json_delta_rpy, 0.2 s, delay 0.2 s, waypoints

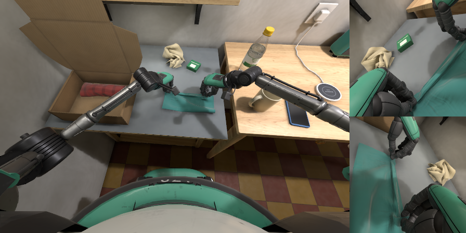R 515 -150 24, 4 5 -100, 65 76 7, 0, tips 16 43 121, 20 58 126, 4 49 124, -13 55 122, -29 56 110. L 535 33 23, 7 -3 -100, -90 43 -7, 0, tips 13 -47 122, 22 -48 124, 4 -57 125, -13 -55 122, -29 -58 111. Base. Head 0 55. Camera 128 0 543, 46 0 -89, 0 -100 0

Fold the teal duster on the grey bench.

{"right": {"position": {"x": 0.0, "y": 0.1, "z": 0.1}, "rotation": {"roll": 0.3, "pitch": 0.1, "yaw": 0.3}, "grip": 0.33, "thumb": {"thumb_x": -1.0, "thumb_y": -22.0, "thumb_z": 3.0}, "index": {"index_x": 1.0, "index_y": 13.0, "index_z": -1.0}, "middle": {"middle_x": 0.0, "middle_y": 19.0, "middle_z": 1.0}, "ring": {"ring_x": 0.2, "ring_y": 10.3, "ring_z": -0.5}, "little": {"little_x": 0.5, "little_y": 14.9, "little_z": -0.7}}, "left": {"position": {"x": -0.1, "y": -0.3, "z": 0.1}, "grip": 0.33, "thumb": {"thumb_x": 2.0, "thumb_y": 26.0, "thumb_z": 2.0}, "index": {"index_x": -2.0, "index_y": -24.0, "index_z": 1.0}, "middle": {"middle_x": 0.0, "middle_y": -14.0, "middle_z": 0.0}, "ring": {"ring_x": 0.4, "ring_y": -10.4, "ring_z": -0.3}, "little": {"little_x": 1.4, "little_y": -15.6, "little_z": -0.8}}, "head": {"pan": 0.0, "tilt": -0.3}}
